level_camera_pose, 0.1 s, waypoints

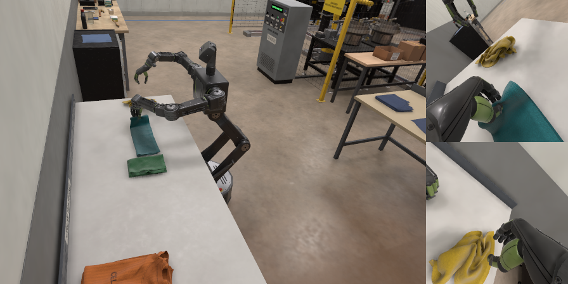R -486 977 2129, -1 100 0, -94 -1 -34, 36, tips 15 21 124, 21 72 125, 4 72 125, -13 73 122, -28 75 109. L -453 1117 1824, 0 100 0, 34 0 -94, 5, tips 16 -42 122, 21 -62 126, 4 -61 125, -13 -55 122, -27 -57 109. Base. Camera 2001, 5 58 81, 100 -8 0
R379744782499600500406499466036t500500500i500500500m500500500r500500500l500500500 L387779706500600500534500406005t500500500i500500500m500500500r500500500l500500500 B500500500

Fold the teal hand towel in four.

R379744782499600500406499466035m500499500 L388776704499600503534504406000t501486495i499514495m500507497
